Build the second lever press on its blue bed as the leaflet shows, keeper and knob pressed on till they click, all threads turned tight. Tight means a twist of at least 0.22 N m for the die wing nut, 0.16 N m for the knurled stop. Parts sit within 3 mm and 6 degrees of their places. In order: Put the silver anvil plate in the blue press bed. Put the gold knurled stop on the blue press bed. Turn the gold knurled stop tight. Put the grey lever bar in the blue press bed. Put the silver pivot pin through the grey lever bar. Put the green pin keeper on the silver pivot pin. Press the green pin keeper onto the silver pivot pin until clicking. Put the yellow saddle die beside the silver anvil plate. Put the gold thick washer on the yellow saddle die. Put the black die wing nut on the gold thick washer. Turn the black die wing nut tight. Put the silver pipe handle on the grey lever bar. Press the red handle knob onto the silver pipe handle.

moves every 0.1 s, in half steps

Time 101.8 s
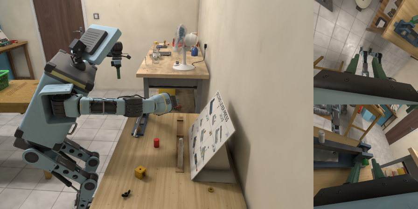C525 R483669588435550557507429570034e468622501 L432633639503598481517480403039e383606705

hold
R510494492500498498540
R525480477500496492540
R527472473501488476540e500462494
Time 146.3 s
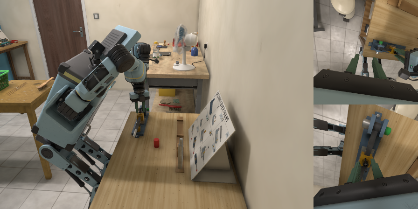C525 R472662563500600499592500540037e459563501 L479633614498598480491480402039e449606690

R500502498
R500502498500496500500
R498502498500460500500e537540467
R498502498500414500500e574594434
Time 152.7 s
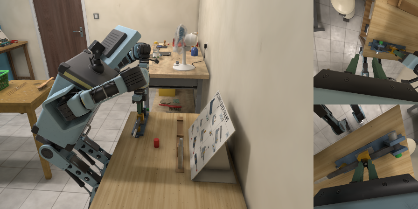C525 R472662562500600500545500589014e473583489 L479633614498598481491480402039e449606690

R498498502500620500500
R498498502502616500500e480464517
R500498504502580500500
R500498504500532502500
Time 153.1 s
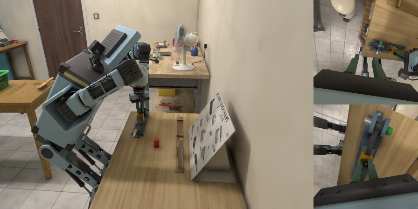C525 R472662562500600500591500541014e469576492 L479633614498598480491480402039e449606690

hold
hold
R500498500500500500537
hold
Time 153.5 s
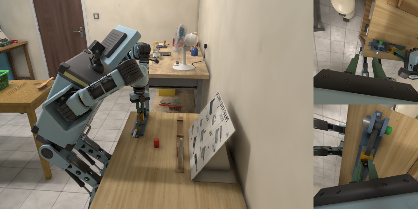C525 R472662562500600500592500540022e469576492 L479633614498598480491480402039e449606690

hold
R500500500
hold
hold
R500500500500496500500
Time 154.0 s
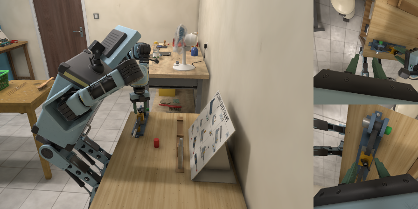C525 R472662562500600500592500540051e469576492 L479633614498598480491480402039e449606690

R498500500500462500500
R498500500500418500500
R500502498500392500500
R502502498500388500500e516530486
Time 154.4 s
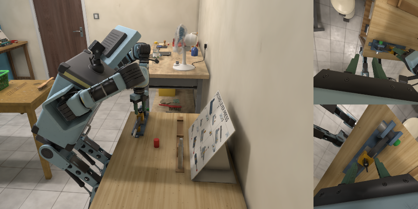C525 R472662562500600500561500579051e472581490 L479633614498598480491480402039e449606690

R500500500500386500500
R500500500500386500500
R500502498500386500500
R500500498500386500500
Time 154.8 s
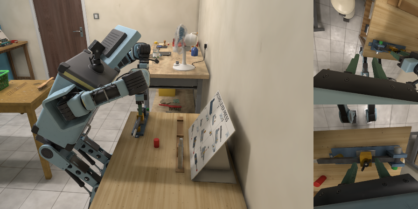C525 R472662562500600500481500598051e475588487 L479633614498598480491480402039e448606690

R500500500500386500500e508522494
R500500500500386500500
R502500500500388500500
R500502500500388500500
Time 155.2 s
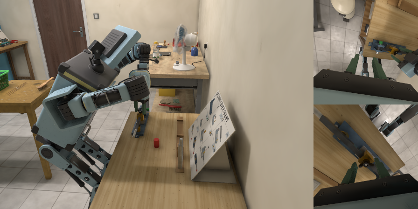C525 R472662562500600499414500551051e476593486 L479633614498598480491480402039e449606690

R500500500500388500500
R500500500500388500500e504516498
R502500500500386500500
R502500500500388500500
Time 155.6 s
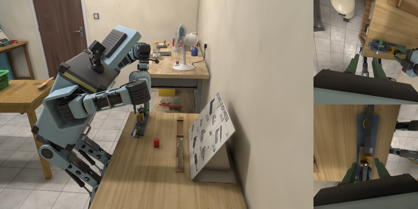C525 R472662562500600500405500470051e478598485 L479633614498598480491480402039e449606690

R500500500500386500500
R500502500500386500500e504518500
R500500502500386500500
R500500500500386500500
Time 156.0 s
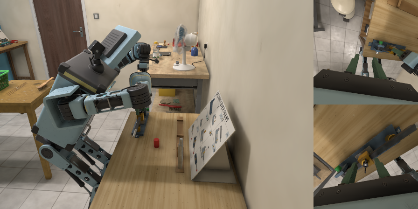C525 R472662562500600500459500409051e479602485 L479633614498598480491480402039e449606690

R500502500498386500500
R500500500498388500500e502512502
R500500502500388500500
R500500502500390500500
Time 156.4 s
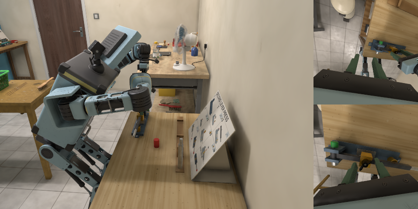C525 R472662562500600500541500409051e479606485 L479633614498598480491480402039e449606690

R500500500500424500500
R500500500500468500500
hold
hold
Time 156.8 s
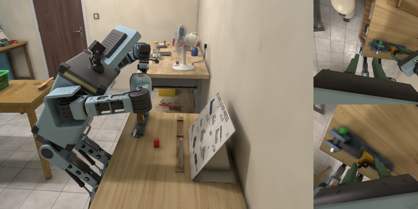C525 R472662562500600500569500428051e480607485 L479633614498598480491480402039e449606690

R500500500500502500481
hold
hold
hold
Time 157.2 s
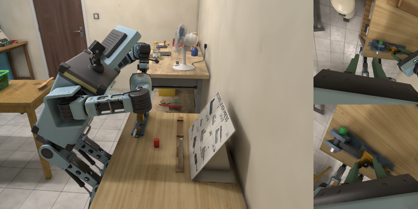C525 R472662563500600500569500428041e480607485 L479633614498598480491480402039e449606690

R500500500500502500500
R500500498500538500500e498488502
R500500498500582500500
R500500498500606500500
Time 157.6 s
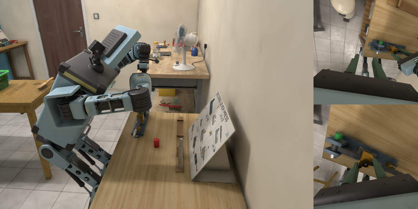C525 R472662563501600500545500411040e479605485 L479633614498598480491480402039e449606690

R502500498500614502500
R502500498500616502500e496480500
R500500498500616500500
R500500498500614498500
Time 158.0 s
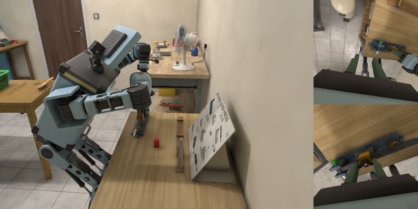C525 R472662562500600499463499407040e479602486 L479633614498598480491480402039e449607690

R500500498502612498500
R500500498502614500500
R500500498500616500500e496480498
R500500498500616500500
